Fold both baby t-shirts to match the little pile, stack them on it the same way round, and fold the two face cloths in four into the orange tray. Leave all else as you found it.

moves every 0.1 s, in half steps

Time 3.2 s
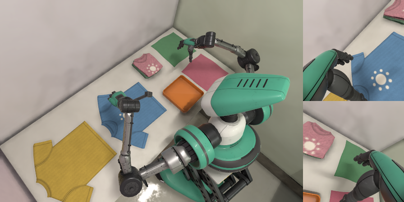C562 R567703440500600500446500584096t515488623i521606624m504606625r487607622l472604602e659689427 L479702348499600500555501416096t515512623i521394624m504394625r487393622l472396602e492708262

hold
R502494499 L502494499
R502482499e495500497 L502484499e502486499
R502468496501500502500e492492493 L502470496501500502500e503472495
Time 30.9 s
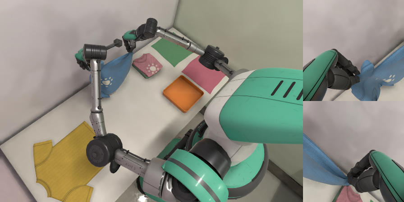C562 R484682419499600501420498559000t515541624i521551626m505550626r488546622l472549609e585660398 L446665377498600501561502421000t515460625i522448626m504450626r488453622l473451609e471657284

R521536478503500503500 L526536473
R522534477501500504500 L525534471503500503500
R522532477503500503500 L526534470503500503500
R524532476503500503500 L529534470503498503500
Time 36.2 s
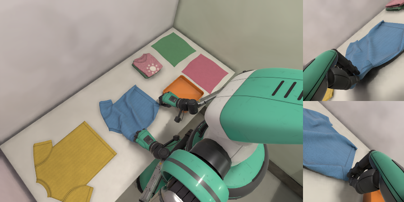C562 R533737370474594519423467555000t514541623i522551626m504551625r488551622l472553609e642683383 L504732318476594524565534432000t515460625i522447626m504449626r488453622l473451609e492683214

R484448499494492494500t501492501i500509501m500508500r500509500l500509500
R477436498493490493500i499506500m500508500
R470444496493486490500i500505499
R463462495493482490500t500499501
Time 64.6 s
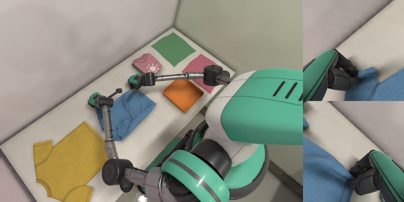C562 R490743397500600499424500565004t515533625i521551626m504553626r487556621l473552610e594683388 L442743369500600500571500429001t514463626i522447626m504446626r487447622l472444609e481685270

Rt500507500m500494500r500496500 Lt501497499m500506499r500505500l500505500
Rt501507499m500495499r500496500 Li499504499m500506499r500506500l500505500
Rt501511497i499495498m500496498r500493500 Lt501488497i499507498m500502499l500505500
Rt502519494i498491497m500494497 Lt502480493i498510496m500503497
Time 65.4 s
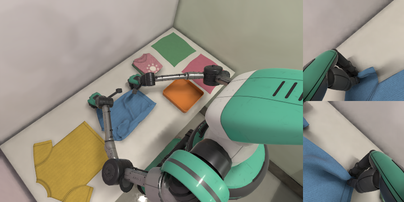C562 R490743397499600499424500565000t514536625i523548625m505549626r487547621l473549609e594683388 L442743369500600500571500429000t514462625i521448626m505449625r487453622l472451609e481685270

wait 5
R500510503
hold
R501508501 L497510500
hold
hold
L499508499
hold
hold
hold
R500506503 L500500497
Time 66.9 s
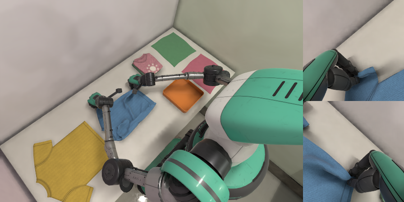C562 R490743397499600499424500565000t514536625i523548625m505549626r487547621l473549609e594683388 L442743369500600500571500429000t514462625i521448626m505449625r487453622l472451609e481685270

R500504503 L501490496
R500498500501500499500 L504478496
R501494499 L507466496
R501490499 L511460491
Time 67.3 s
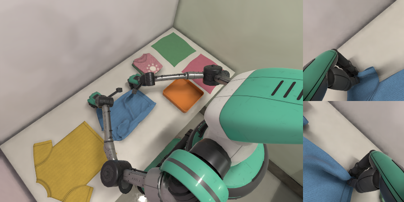C562 R490743397500600500424500565000t514537625i523548625m505549626r487547621l473549609e594683388 L443739368500600500571500429000t514462625i521448626m505449625r487453622l472451609e480685268

R501488499t503523491 L513460490
R501486499 L514464486499498499500
R503488497 L517468486
R503490497500498497500 L518472484
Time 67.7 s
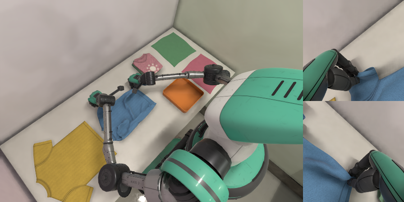C562 R491740397500600500424500565000t514537625i523548625m505549626r487547621l473549609e595683389 L446732366500600500572500430000t514462625i521448626m505449625r487454622l472451609e478684264

R503492497 L519474483499500499500
R504490496497500497500 L524476478497500497500
R506492494 L526478475
R506492494497500497500 L529480473497500497500
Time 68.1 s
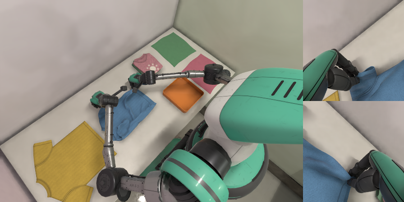C562 R492739396502600499424502565000t514537625i523548625m505549626r487547621l473549609e595682390 L451727362501600499572499430000t514462625i521448626m505449625r487454622l472451609e477684260

R507494496 L529482473497500497500
R508494494497500497500 L531484471496500496500
R508496491497500497500 L532488470
R507496493497500497500 L531492471497500497500e495496476
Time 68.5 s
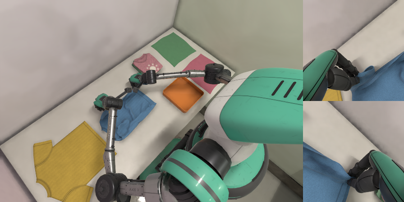C562 R493738395504600497424505565000t514537625i523548625m505549626r487547621l473549609e596682390 L457723356503600497572496430000t514462625i521448626m505449625r487454622l472451609e477684255

R507498493497500497500 L531498471496502496500e495496479
R506500494497500497500 L531502474e498498479
R507502493496500496500 L532508473496500496500
R507502493 L532512473496500496500
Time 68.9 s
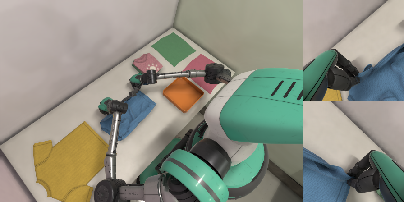C562 R495738394506600495424508565000t514537625i523548625m505549626r487547621l473549609e596682390 L464724350505600495571493430000t514462625i521448626m505449625r487454622l472451609e477683250

R507502493499500496500 L531516471496500496500
R508502494497500494500 L529518473496500496500
R507502493496500496500 L528520474496500496500
R506502494496500496500 L525520477496500496500
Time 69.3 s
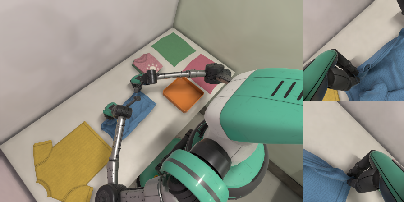C562 R496738392509599493425511565000t514537625i523548625m505549626r487547621l473549609e596682390 L470727345507599493571489430000t514462625i521448626m505449625r487454622l472451609e478685246

R506504494 L522524477496500496500
R506504494497500497500 L522526480496500496500
R507506493496500496500 L521530481496500496500
R506506494496500496500 L517530486496500496500
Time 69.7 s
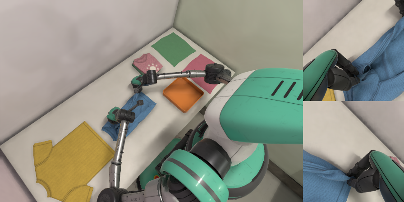C562 R498739391511599491425515564000t514537625i523548625m505549626r487547621l473549609e596682390 L475733341510599490571486431000t514462625i521448626m505449625r487454622l472451609e480686243

R506508494496500496500 L512532487
R504506496 L510526490497500497500
R503504497499500499500 L507520493
L504510496
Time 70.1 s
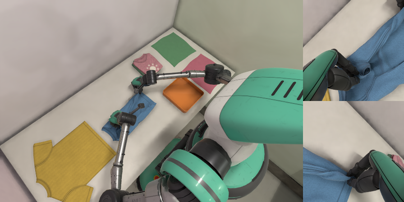C562 R498740390513598489425517564000t514537625i523548625m505549626r487547621l473549609e596682390 L477738339512598488570483431000t514462625i521448626m505449625r487454622l472451609e481687242

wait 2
L500500500
hold
L499500501
L496500504
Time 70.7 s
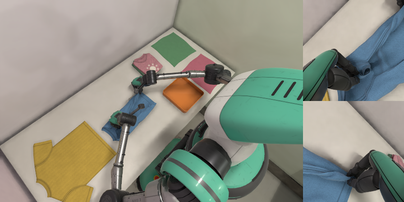C562 R499740390514598489425517564000t514537625i523548625m505549626r487547621l473549609e596682390 L477739339512598488570483431000t514462625i521448626m505449625r487454622l472451609e481687242

L493500507
L490500507
L490502507
L489502509
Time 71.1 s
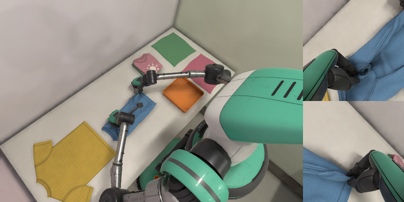C562 R499740390513598489425517564000t514537625i523548625m505549626r487547621l473549609e596682390 L475739340512598488570483431000t514462625i521448626m505449625r487454622l472451609e481687243

L490500510
L492500509
L493500507
L493500504
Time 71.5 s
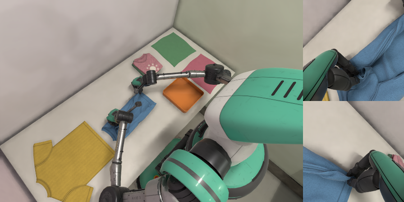C562 R499740390513598489425517564000t514537625i523548625m505549626r487547621l473549609e596682390 L473739342512598488570483431000t514462625i521448626m505449625r487454622l472451609e481687245

hold
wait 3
Rt503520492i497491496m499495497r500501500l499502501 Lt503478492i499512495m500504498r500498500l500498500
Rt502509496i499501499m499503498r500508501l498508501 Lt502490496i500502498m500497499r500493500l499493501
Rt501497499i499512501m499511500r500512500l499513501 Lt501504499i500492499m499489500r499481502l499487501
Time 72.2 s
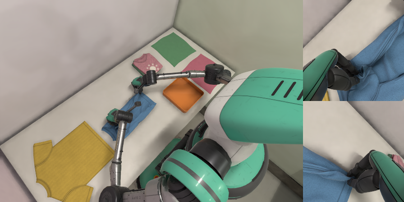C562 R499740390513598489425517564000t514537625i522548625m504550625r487549621l472551610e596682390 L473739342512598488570483431000t514461625i521447626m504448625r487452622l472449609e481687245

Rt501492500i500512500m500515501r500517501l500516501 Lt501510499i500489499m500489500r500487500l499485500
Rt502490500i499517499m500513500r500511500l501509500 Lt501512500i500488499m500489501l501488500
Rt500493501i499511500m500507500r500507500l501506499 Li500492500m500495500r501496499l501494499
Rt500498500i499505500l501503499 Lt500503500i500498500m500498500l501497500
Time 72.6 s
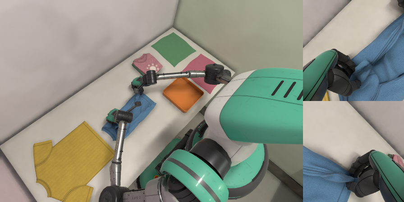C562 R499740390514598489425517564021t515529624i521565625m504565625r487564622l472565610e596682390 L473739342512598488570483431021t515471624i521435625m504435625r487438622l472434610e481687245

hold
Ri500499500l500501500
Lt500499500
Li500499500r500501500l500502500
Lt500495499i500501500m500501500r500505500l500505500
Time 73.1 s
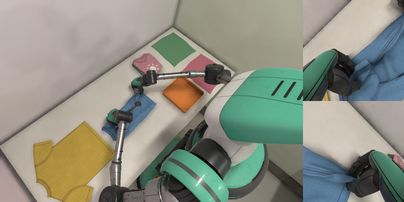C562 R499740390514598489425517564022t515529624i521565625m504565625r487565622l472567609e596682390 L473739342512598488570483431021t515471624i521435625m504435625r488436622l472434610e481687245

R503500497 L504500499t500493499i500503500
R506502494 L507500496
R510502490 L513500490m500501500l500502500
R512502487 L515498484t500499500m500502500r500502500l500502500
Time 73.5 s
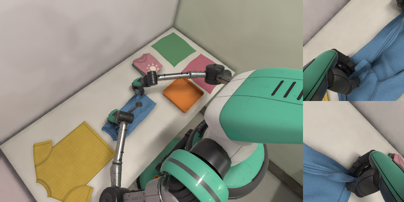C562 R500741389513598489425517564022t515529624i521565625m504565625r487565622l472567609e597683390 L474739341512598488570483431012t516465623i521438625m504436625r488440622l472438610e481688244

R515502484 L518498481t500501501
R517502483 L519498480t500502501l500502500
R518500481 L524498478r500502500
R519500480 L525496477m500501500l500502500e497492480
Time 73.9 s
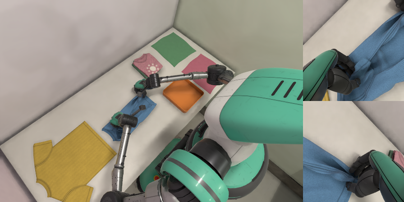C562 R503741385513598489425517564022t515529624i521565625m504565625r487565622l472567609e600683390 L479739337512599488570483431013t515466624i521438625m504438625r488442622l472440610e482687240

R518500481 L525496477
R514498486 L521496481
R511492488 L515490484
R510482490e504490507 L510480487
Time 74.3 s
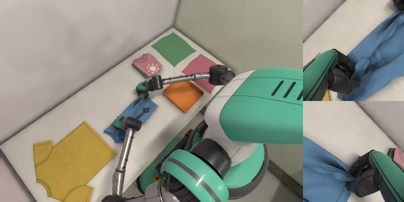C562 R506740382513599489425517564022t515529624i521565625m504565625r487565622l472567609e603684390 L483737333512599488570483431013t515466624i521438625m504439625r488443622l472441610e481686237

R506470491 L507472490t500501500
R504464496 L506468491
R504464496 L506466494
R504466496 L504466496
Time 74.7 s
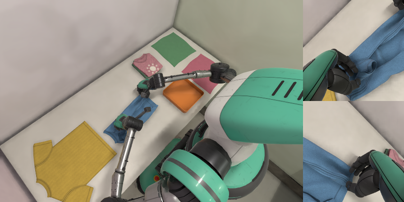C562 R507733381513599489425517564022t515529624i521565625m504565625r487565622l472567609e604682392 L484731331512599488570483431014t515467624i521438625m504439625r488443622l472441610e480684236

R503470497 L504470496t500504500i500497500m500496500r500493499l501494500
R501472499 L504472496
R501476499 L503476497m500497500r500493500l501494500
R501480499 L501480499l500496500
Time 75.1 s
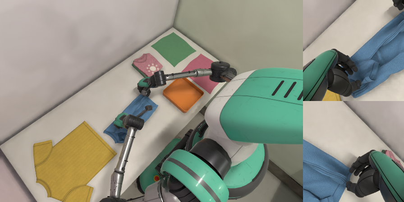C562 R508728381513599489425517564022t515529624i521565625m504565625r487565622l472567609e604680393 L485726331512599488570483431021t515471624i521435625m504435625r488436621l473435610e479683236

R500486500 L500488500
L500494500
hold
hold
R503498494500494500500t500497500i500503500m500503500r500503500l500503500 L494498500500506500500t500503500i500497500m500497500r500496500l500496500
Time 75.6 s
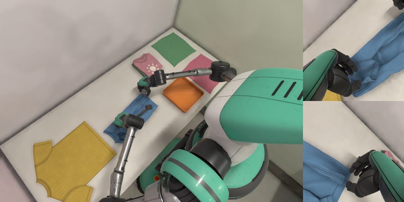C562 R508727381513598489425517564022t515529624i521565625m504565625r487565622l472567609e603680393 L485724331512599488570483431021t515471624i521435625m504435625r488435622l473433610e479683236

R504496490501488501500 L487496499501512501500
R505492483501482501500 L477494498504520501500
R504490479500478503500 L474494498504524501500
R504488473501474504500 L469494498504528501500
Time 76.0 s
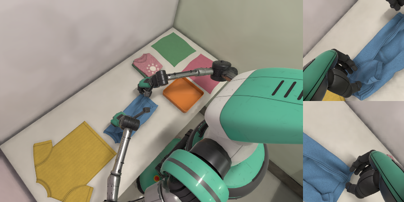C562 R509725378513599491418516555027t515526624i521568625m504568625r487568622l472570609e605679394 L481724330510599488561485423026t515474624i521432625m504432625r488431622l473430610e478679232

R504490470501472504500 L466492498504530501500
R501490467501472504500 L466494498504532501500
R499490466500470506500 L467494496504534501500
R498490465500470506500e504492507 L467496496507534501500
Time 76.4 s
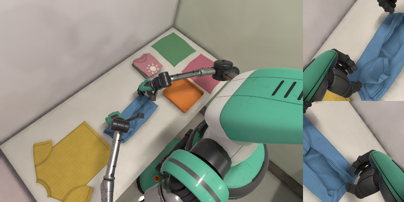C562 R509723372511599495408512538027t515526624i521568625m504568625r487568622l472570609e607679394 L474723330506599489542487410026t515474624i521432625m504432625r488431622l473429610e476674228

R497492463501470504500 L470496496507532501500
R494494463501472504500 L472498498504532501500
R491494461500470506500 L472496498504532501500
R489496462501470504500 L473498496504532501500
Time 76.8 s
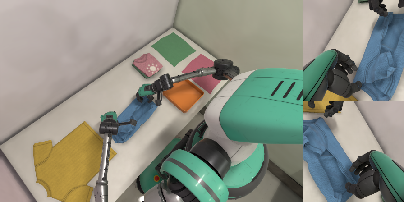C562 R508722364509600498402509518027t515526624i521568625m504568625r487568622l472570609e607678395 L468722329502600491520491403026t515474624i521432625m504432625r488431622l473429610e475670225

R491498461501470504500 L473498496506532500500
R488498458499468504500 L473500496506534500500
R485500455499468504500 L473500496506534500500
R481500451499468504500 L473502496504534499500
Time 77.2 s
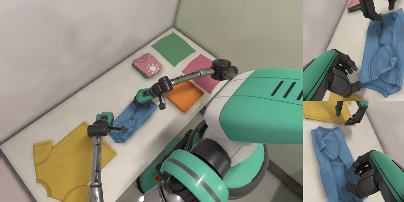C562 R506722356506600500400506495027t515526624i521568625m504568625r487568622l472570609e604678394 L462722328500600494497494400026t515474624i521432625m504432625r488431622l473429610e474668225

R479500447499468504500 L473502496504532499500
R474498444497466503500 L473502496503532500500
R472500443497466503500 L476502496503534500500
R469500443499466504500e455498489 L477504498504534499500
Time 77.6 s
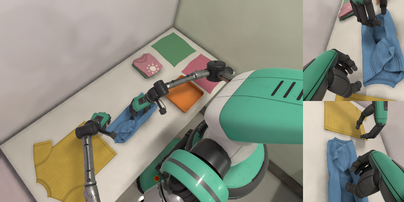C562 R501722344504600500404504472027t515526624i521568625m504568625r487568622l472570609e597679392 L457722327500600496474496404026t515474624i521432625m504432625r488431622l473429610e473669227

R468500441499468504500 L479504496504534499500
R464498443499468504500 L483506497503534500500
R462500444499468504500 L489506497503532500500
R459500447499468504500 L493508499503528500500
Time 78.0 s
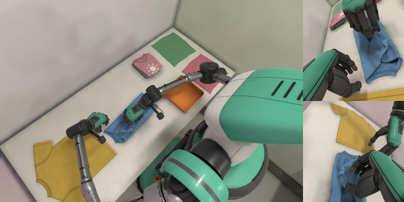C562 R494722332501600500413501450027t515526624i521568625m504568625r487568622l472570609e587679388 L453724327500600499451499413026t515474624i521432625m504432625r488431622l473429610e473671232

R457504450499470501500 L496510499501524499500
R454516450499472501500 L501518501500516500500e497504517
R452530449499474501500 L506524503500510500500
R455538451499478501500 L509530503500506500500
